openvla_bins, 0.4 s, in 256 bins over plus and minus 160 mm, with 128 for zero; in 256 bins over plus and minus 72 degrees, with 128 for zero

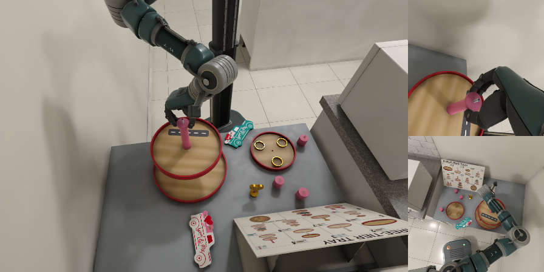R -67 -41 662, 3 58 81, -94 -26 22, 32, tips 16 20 124, 24 67 126, 6 67 125, -10 43 57, -22 42 52. Base. Camera 1579, -3 -58 -81

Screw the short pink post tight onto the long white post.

128 128 128 127 121 117 88 128 121 129 129 134 129 128 132 129 128 128 128 128 128 128 128 128 128
